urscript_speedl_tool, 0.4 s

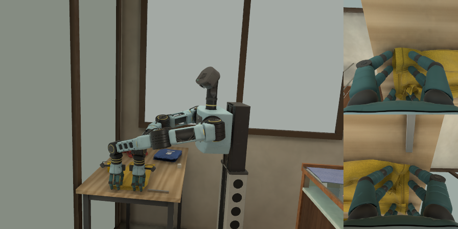R -156 634 1378, 0 100 5, -10 5 -99, 32, tips 18 -23 131, 19 24 131, -19 24 131, -19 -26 131. L -281 634 1388, 0 100 5, 10 -5 99, 31, tips 19 23 131, 19 -25 131, -19 -25 131, -19 25 131. Base. Camera 1450, 1 16 99, 100 -4 0

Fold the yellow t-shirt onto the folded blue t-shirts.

speedl(in_tool([0.001, -0.009, -0.001, 0.05, 0.00, 0.00]), a=5) # right
rq_move(213) # right
set_thumb([0.000, 0.015, 0.000]) # right
set_index([0.000, -0.009, 0.000]) # right
set_middle([0.000, -0.013, 0.000]) # right
set_ring([0.000, 0.000, 0.000]) # right
speedl(in_tool([0.001, 0.009, -0.004, -0.05, 0.01, 0.00]), a=5) # left
rq_move(216) # left
set_thumb([0.000, -0.016, 0.001]) # left
set_index([0.000, 0.011, 0.001]) # left
set_middle([0.000, 0.008, 0.001]) # left
set_ring([0.000, -0.008, 0.000]) # left
set_base([0.000, 0.000, 0.000])
